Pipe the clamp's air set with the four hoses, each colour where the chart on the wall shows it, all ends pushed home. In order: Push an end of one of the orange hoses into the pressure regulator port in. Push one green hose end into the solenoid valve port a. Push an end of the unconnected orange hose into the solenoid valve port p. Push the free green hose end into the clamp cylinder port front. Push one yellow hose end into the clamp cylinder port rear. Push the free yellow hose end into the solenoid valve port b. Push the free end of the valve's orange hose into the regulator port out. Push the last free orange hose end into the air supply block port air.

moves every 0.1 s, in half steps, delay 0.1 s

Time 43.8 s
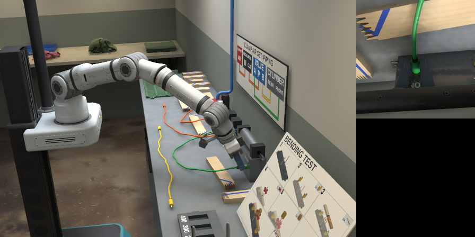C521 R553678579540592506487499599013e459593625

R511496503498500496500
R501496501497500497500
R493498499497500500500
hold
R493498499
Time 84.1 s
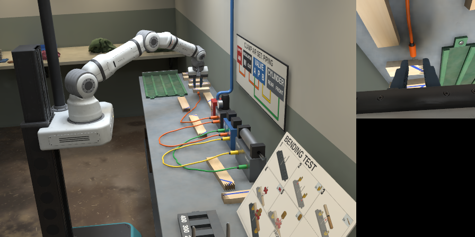C521 R525676828497592539400500494025e462591746

hold
hold
R501510501
R502520504
R503532506500502500500
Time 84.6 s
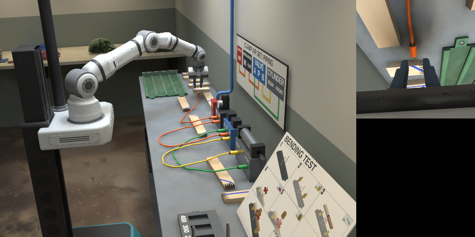C521 R525677828497592539400500494025e462591746

R504536507
R502534504500502500500
R501530501
R500522500
R500518500
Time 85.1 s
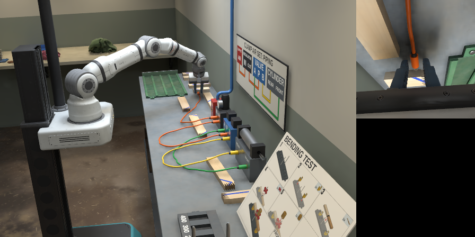C521 R526685830498592539400500495025e463598747

R500510500
hold
hold
R500502500500500500475
hold
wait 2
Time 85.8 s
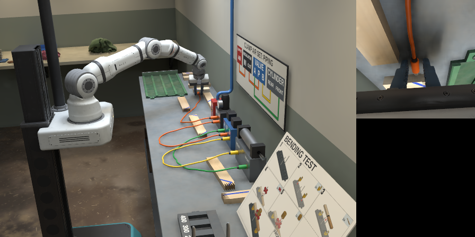C521 R526688829498592539400500495025e464600748

hold
hold
R499490499
R498468496500504500500
R497440489500510500500
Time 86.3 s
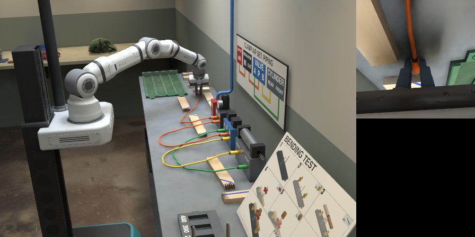C521 R526687829498592539400499495013e464599748

R495420479500516500500
R495406468500522500500
R489396454500530500500
R484394438499534499500
R483402423499534499500
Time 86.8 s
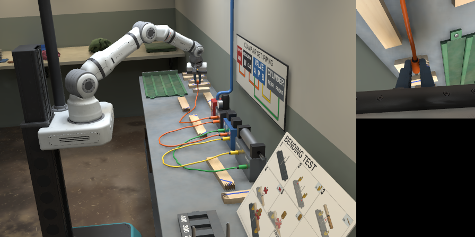C521 R524666822505592539401500513013e458576741

R480418409499534501500
R478434396499536501500
R475452387499536501500
R472468382499536501500
R473480378499534501500
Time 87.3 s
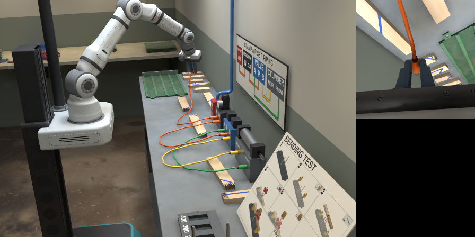C521 R518645797518592535411500545013e445548724

R472484376499534501500
R472488376499536501500
R472488376497536500500
R473488375497536500500
R473490375499536501500
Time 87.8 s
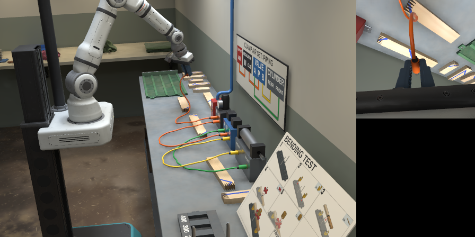C521 R510641763528592527430500572013e431533706

R480502376499536501500
R492522381500534500500
R514554408500534500500
R538586448497536500500
R556606485497536500500
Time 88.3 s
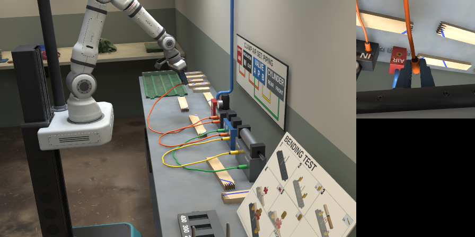C521 R507645732535592517458499591013e425527695

R562610501500534500500
R557598507500528500500
R550584509500520500500
R541566509500512500500
R531548505499506499500
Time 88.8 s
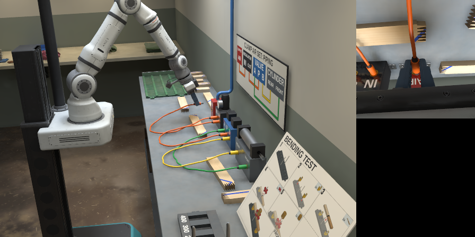C521 R521671731537593506484500599013e449542705

R520526502
R509510503
hold
hold
R506498500
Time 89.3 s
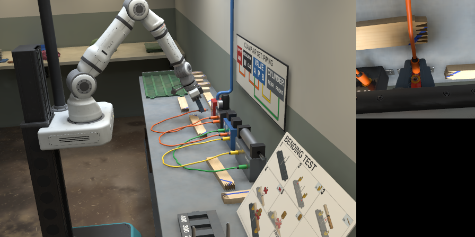C521 R526678731538592505487500599013e455548708

R513498498
R515500495503502500500
R515500495
R513498498500500500500
R513498501
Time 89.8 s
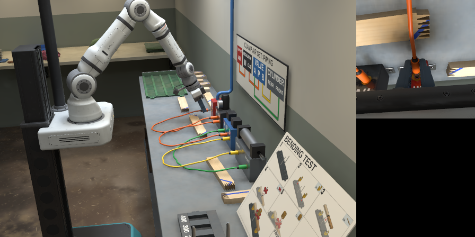C521 R529678731538592505488499599013e456549707

R513500501
R513500501
R516500501500500497500
R520498502
R527498504501500496500
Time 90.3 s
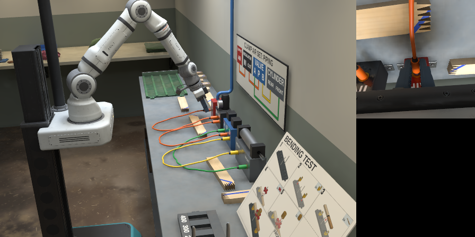C521 R532678731538592505488500599013e458550707

R530496504501500493500
R537496505501500490500
R540496505503500491500
R537494505503500491500
R535492503
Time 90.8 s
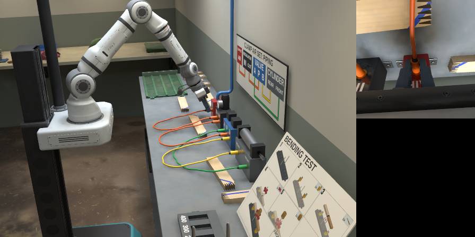C521 R534679731539592505488500599013e459552708

R523492502503500494500
R511496500501500499500
R501498499500500500500
R493498499500500500500
R491498497
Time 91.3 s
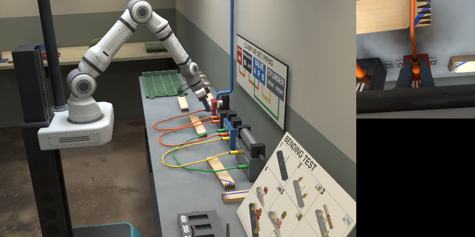C521 R534678731539592505488500599013e459551707

hold
hold
R497498500500500500500
hold
hold
